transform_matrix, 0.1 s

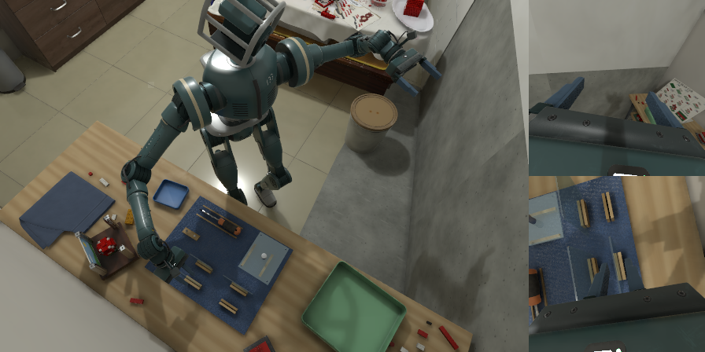R 508 -487 103, 44 24 -86, 49 -87 1, 28. L 441 451 523, 98 16 -13, 16 -99 1, 110. Base. Camera 857 -384 1308, -42 24 -88, 49 87 1
right matrix: 0.751 0.492 0.440 0.508 0.428 -0.870 0.244 -0.487 0.503 0.005 -0.864 0.103; gripper: 0.028
left matrix: 0.131 0.161 0.978 0.441 0.031 -0.987 0.158 0.451 0.991 0.010 -0.135 0.523; gripper: 0.110
base: 0.000 0.000 0.000

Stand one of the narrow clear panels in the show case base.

right matrix: 0.751 0.490 0.443 0.511 0.428 -0.871 0.240 -0.485 0.504 0.009 -0.864 0.097
